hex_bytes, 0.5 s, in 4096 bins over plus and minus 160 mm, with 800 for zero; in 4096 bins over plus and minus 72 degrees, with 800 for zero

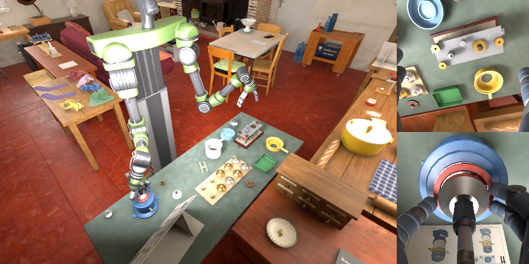R -336 978 614, -2 100 2, 52 -1 85, 59, tips 0 -39 145, 12 38 147, -12 38 146. L 325 808 1228, 0 100 0, 91 0 41, 126, tips 0 75 145, 12 -74 147, -12 -74 147. Base. Camera 1875, -2 66 75, 100 3 0

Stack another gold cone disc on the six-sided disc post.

7FF8155878057F27F0879800800800800800800800800800800800800800800800000800800800800800800800800800800800800
